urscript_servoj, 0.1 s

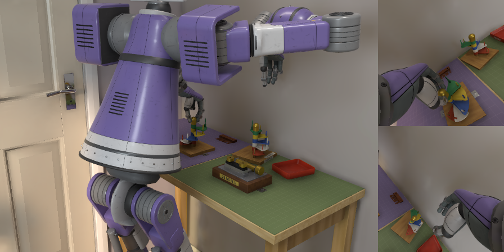R joints 115 61 -97 133 60 -77 76, 430 -171 1107, 0 0 -100, 100 0 0, 35, tips 15 22 124, 24 72 125, 7 72 125, -10 40 66. L joints 105 48 -125 127 25 -55 89, 402 114 928, 0 1 -100, -95 31 0, 17, tips 15 -30 124, 24 -62 125, 7 -63 125, -10 -40 60. Torso joints 507. Base. Camera -916 -731 1420, 79 52 -32, 55 -83 1
servoj([2.0153, 1.0564, -1.6970, 2.3129, 1.0398, -1.3518, 1.3295]) # right
rq_move(161) # right
set_thumb([0.015, 0.022, 0.124]) # right
set_index([0.024, 0.072, 0.125]) # right
set_middle([0.007, 0.072, 0.125]) # right
set_ring([-0.010, 0.040, 0.066]) # right
servoj([1.8321, 0.8328, -2.1791, 2.2200, 0.4377, -0.9664, 1.5577]) # left
rq_move(210) # left
set_thumb([0.015, -0.030, 0.124]) # left
set_index([0.024, -0.062, 0.125]) # left
set_middle([0.007, -0.063, 0.125]) # left
set_ring([-0.010, -0.040, 0.060]) # left
set_torso([0.507])
set_base([0.000, 0.000, 0.0000])

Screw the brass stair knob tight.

servoj([2.0189, 1.0566, -1.6950, 2.3154, 1.0422, -1.3556, 1.3302]) # right
set_middle([0.007, 0.073, 0.125]) # right
servoj([1.8769, 0.9105, -2.2042, 2.1513, 0.5833, -0.6320, 1.0985]) # left
rq_move(250) # left
set_thumb([0.016, -0.042, 0.120]) # left
set_index([0.022, -0.054, 0.122]) # left
set_middle([0.006, -0.055, 0.122]) # left
set_ring([-0.010, -0.041, 0.058]) # left
set_torso([0.506])
